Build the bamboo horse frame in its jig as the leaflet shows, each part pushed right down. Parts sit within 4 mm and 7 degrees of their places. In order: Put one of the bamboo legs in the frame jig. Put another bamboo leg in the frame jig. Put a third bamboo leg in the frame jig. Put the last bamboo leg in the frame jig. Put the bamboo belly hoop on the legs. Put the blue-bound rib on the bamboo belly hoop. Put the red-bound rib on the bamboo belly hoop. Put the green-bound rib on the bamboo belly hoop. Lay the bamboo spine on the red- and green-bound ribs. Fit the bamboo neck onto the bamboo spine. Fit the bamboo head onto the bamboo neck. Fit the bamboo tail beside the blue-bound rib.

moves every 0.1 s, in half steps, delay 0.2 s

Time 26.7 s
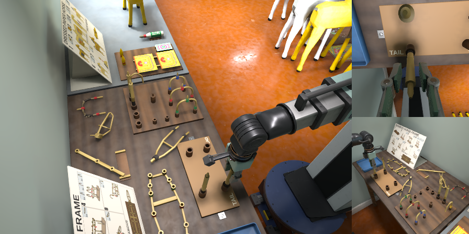C552 R549689343500600500473500596031e572628351

R500422500
R498422501500500500505
R491436508
R479452517
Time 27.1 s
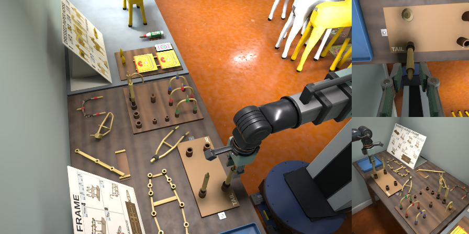C552 R549679343500600500473500596031e572620351

R455466538
R435472556
R415476575
R402478587
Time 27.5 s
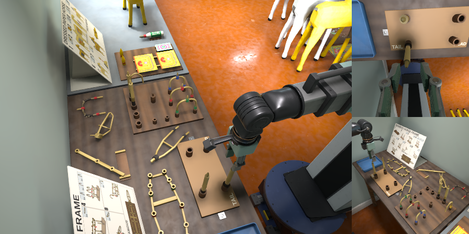C552 R545670347500600500473500596036e567612355

R396480594
R394482599
R397486600
R398488602
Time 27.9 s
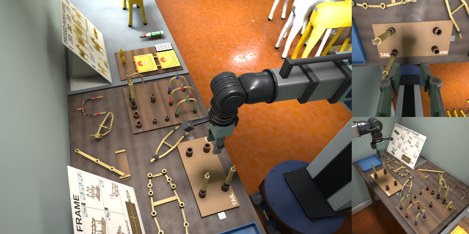C552 R529666360501600500473500596036e551609366

R398492602
R398494604
R401498605
R403502609
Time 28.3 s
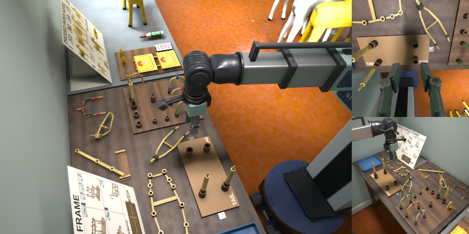C552 R514664375501600500473500596036e539608376

R405506610
R405508610
R407510609
R408512611
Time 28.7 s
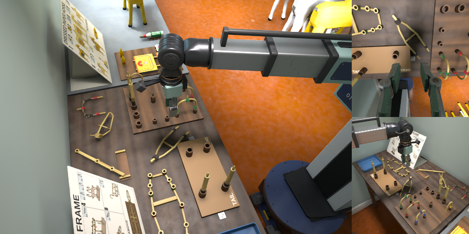C552 R496664394501600500473500596036e519608395

R409514612
R409514612
R408516611
R410518610
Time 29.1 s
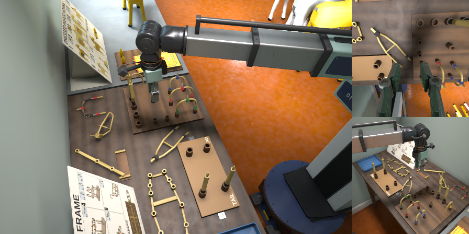C552 R483666409501600500473500596036e507609406

R415520601
R425520590
R444518567
R461516547
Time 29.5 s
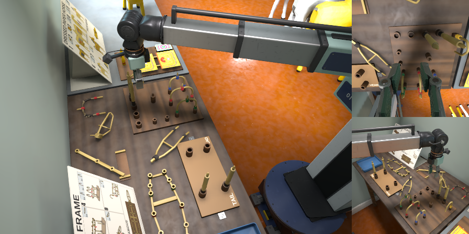C552 R467669429501600500473500596036e489612425

R480512524
hold
R497502503
hold
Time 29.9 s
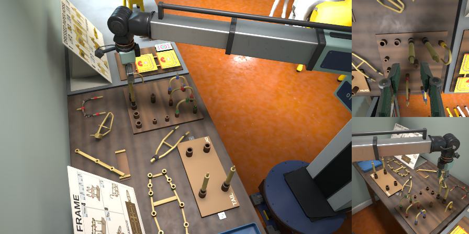C552 R460672436501600500473500596036e484614431

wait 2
R499510498
R499524498
R497548499
R497564499
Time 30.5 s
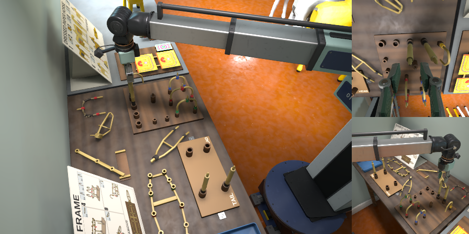C552 R460672437500600500473500596036e484615431

R498574501
R500570500
R500556500
R500542500
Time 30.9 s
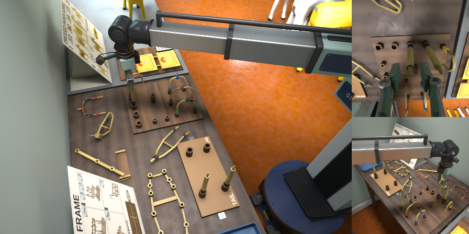C552 R460681436501600500473500596036e484623430

hold
R500512500
hold
R500502500500498500464
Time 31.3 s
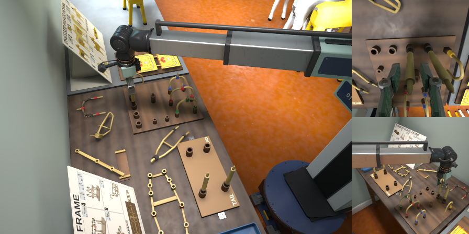C552 R460689436500600500473500596036e484630431

R500500500
hold
hold
hold
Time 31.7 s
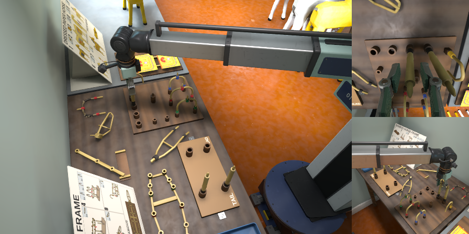C552 R460689436500600500472500596036e484630431

hold
hold
hold
R500488500
R500476500
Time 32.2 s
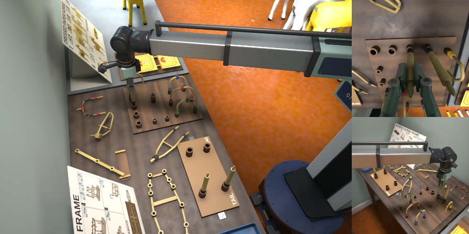C552 R460689436500600500472500596014e484630431

R500460500
R504454498
R513456486
R527466471
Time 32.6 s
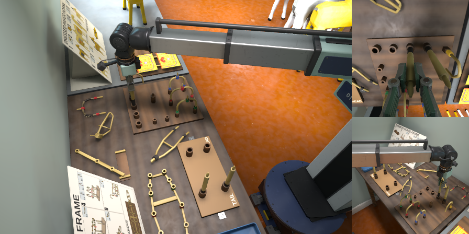C552 R460685436500600500472500596014e484627431

R549476447
R567484428
R585486414
R596486409
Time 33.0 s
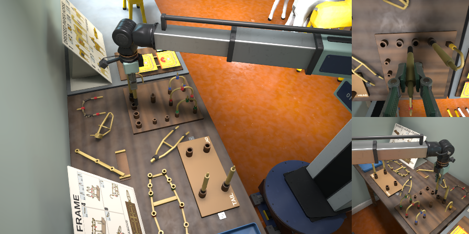C552 R465680431500600500472500596014e487622427

R602488407
R606488405
R606488405
R606490405
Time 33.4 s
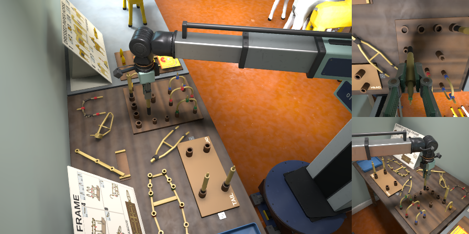C552 R482678415500600501472499596014e507619411

R603490404
R602492403
R599494400
R596498399
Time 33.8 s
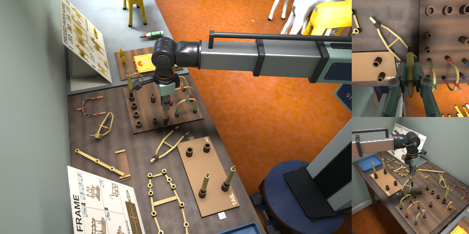C552 R497676401500600501472499596014e520618400

R587504402
R574506412
R554510434
R535512455
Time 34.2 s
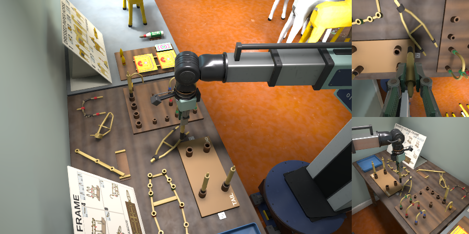C552 R514676384500600501472499596014e539618383

R520510476
R509506490
hold
hold
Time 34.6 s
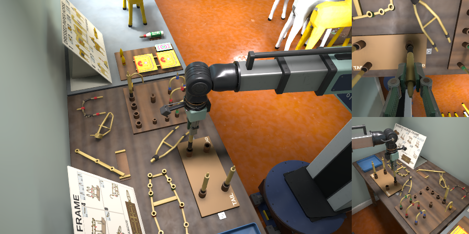C552 R518677378500600500472500596014e543619379

hold
R499506498
R499512498
R497518497
R497520499
R500524500
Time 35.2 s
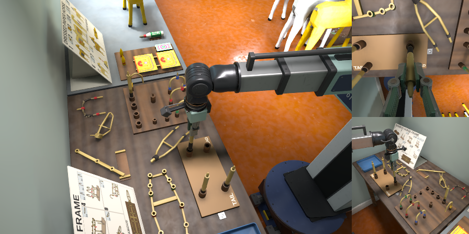C552 R518678378500600500472500596014e543620379

R500528500
R500534500
R500538500
R500536500
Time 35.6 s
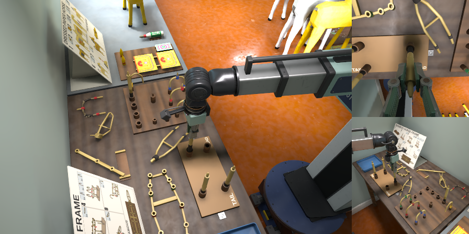C552 R518682377500600500472500596014e543623378

R500528500
R500520500
R500514500
hold
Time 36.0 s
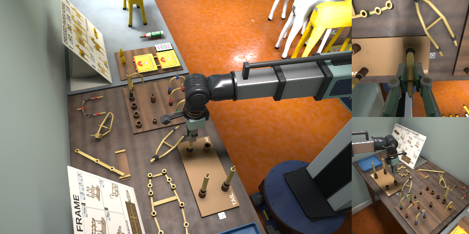C552 R518688377500600500472500596014e543628378

R500506500
R500504500
R500502500
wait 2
R500502500500500500517
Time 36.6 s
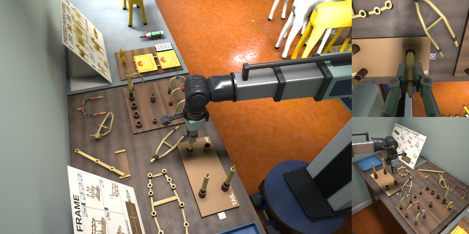C552 R518688377500600500472500596014e543628378

hold
hold
hold
hold
hold
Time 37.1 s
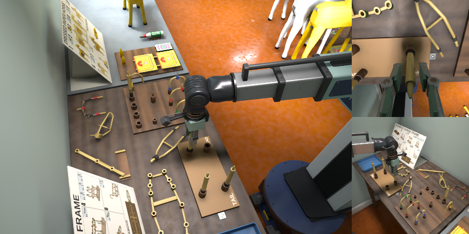C552 R518689377500600500472500596031e543629378

R500488500
R500474500
R500452500
R500434500
